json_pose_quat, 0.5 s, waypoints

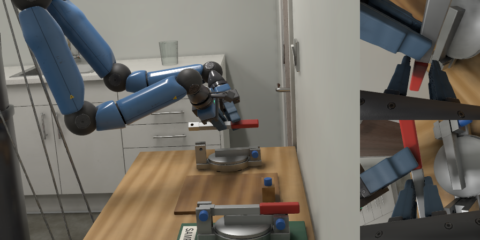R 583 -51 134, 45 52 -72, -15 -75 -64, 17. L 629 -45 132, 19 -77 -60, 13 63 -77, 32. Base. Camera 324 -1852 584, 7 97 -23, 99 -9 -7
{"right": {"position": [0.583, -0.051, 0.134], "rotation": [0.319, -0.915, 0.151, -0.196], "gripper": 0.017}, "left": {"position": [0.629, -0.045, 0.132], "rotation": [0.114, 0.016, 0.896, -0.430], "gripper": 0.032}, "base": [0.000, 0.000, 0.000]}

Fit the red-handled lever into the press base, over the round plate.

{"right": {"position": [0.583, -0.052, 0.134], "rotation": [0.320, -0.915, 0.151, -0.196], "gripper": 0.032}, "left": {"gripper": 0.000}, "base": [0.000, 0.000, 0.001]}
